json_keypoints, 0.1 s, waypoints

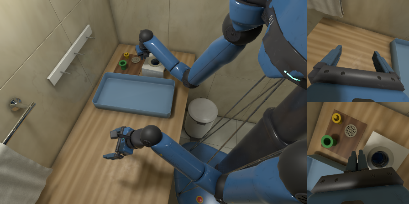R 422 -604 907, 15 -37 -92, -94 -33 -2, 9. L 549 -1 981, 77 -13 -62, -17 -99 0, 94. Base. Camera 355 283 1700, 1 -56 -83, -100 3 -4
{"right": {"points": [404.1, -560.0, 1017.3, 435.2, -599.2, 907.3, 408.1, -608.8, 906.8]}, "left": {"points": [455.9, 15.2, 1054.7, 539.2, -57.1, 980.7, 558.5, 55.2, 980.3]}, "base": [0.0, 0.0, 0.000]}

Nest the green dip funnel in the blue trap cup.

{"right": {"points": [465.3, -546.4, 998.2, 508.6, -603.2, 900.4, 479.4, -615.6, 899.9]}, "left": {"points": [455.3, 15.3, 1055.0, 538.6, -57.1, 981.1, 557.9, 55.2, 980.6]}, "base": [-0.1, -0.1, 0.000]}
